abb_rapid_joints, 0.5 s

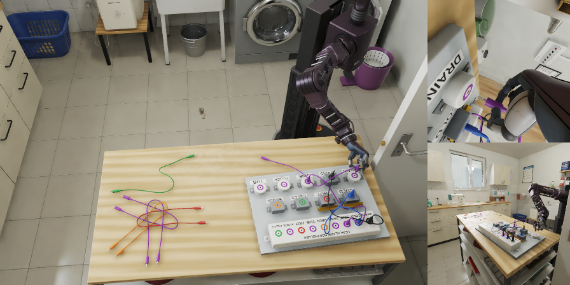R joints -32 111 -16 123 -25 -59 66, 451 -450 89, 49 -78 -40, 85 52 3, 1, tips 15 29 90, 17 48 92, 6 38 53, -9 36 47, -19 36 43. Torso joints 673. Base. Camera 717 -1447 1427, -46 40 -79, 68 73 -3
MoveAbsJ [-32.2,111.5,-16.3,122.9,-24.6,-58.6,66.3], vmax, fine, tool0;
g_MoveTo 1.3;
Set_thumb [15.4,28.8,90.4];
Set_index [16.5,47.5,91.8];
Set_middle [5.6,37.9,52.6];
Set_ring [-9.0,36.1,46.9];
Set_little [-18.8,35.7,42.9];
Set_torso [672.8];
Set_base [0.0,0.0,0.0];

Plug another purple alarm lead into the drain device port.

MoveAbsJ [-39.1,106.6,-10.0,121.5,-28.9,-61.9,63.3], vmax, fine, tool0;
g_MoveTo 0.0;
Set_thumb [16.2,36.3,86.9];
Set_index [17.3,39.7,87.1];
Set_middle [5.6,38.0,52.6];
Set_ring [-8.6,35.9,47.0];
Set_little [-18.4,35.6,43.1];
Set_base [0.2,0.0,0.0];
